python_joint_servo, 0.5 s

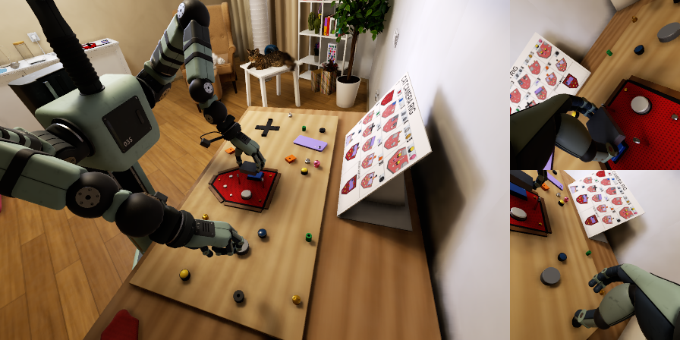R joints 148 34 9 106 6 -14 -53, 537 -254 129, 0 0 -100, 86 51 0, 39, tips 12 13 105, 20 65 105, 5 65 105, -8 34 55. L joints 135 9 43 120 41 14 7, 480 63 84, -1 -1 -100, -100 9 1, 51, tips 13 -7 105, 20 -70 105, 6 -70 105, -8 -35 48. Torso joints 653. Base. Camera 743 -467 590, -32 68 -66, 94 32 -11
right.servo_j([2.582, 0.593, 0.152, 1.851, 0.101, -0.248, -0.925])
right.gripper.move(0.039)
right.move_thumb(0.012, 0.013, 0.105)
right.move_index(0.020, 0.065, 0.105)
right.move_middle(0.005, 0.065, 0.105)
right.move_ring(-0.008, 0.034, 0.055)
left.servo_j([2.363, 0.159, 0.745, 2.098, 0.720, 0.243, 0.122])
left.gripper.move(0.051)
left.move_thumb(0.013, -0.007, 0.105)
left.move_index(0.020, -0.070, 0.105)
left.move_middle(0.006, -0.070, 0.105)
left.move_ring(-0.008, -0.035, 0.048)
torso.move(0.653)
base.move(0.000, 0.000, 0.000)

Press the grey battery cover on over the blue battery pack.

right.servo_j([2.582, 0.592, 0.152, 1.853, 0.101, -0.245, -0.925])
right.move_thumb(0.012, 0.012, 0.105)
left.servo_j([2.291, 0.148, 0.684, 2.091, 0.737, 0.318, 0.194])
left.gripper.move(0.036)
left.move_thumb(0.014, -0.026, 0.102)
left.move_index(0.019, -0.061, 0.104)
left.move_middle(0.005, -0.060, 0.103)
left.move_ring(-0.008, -0.037, 0.047)
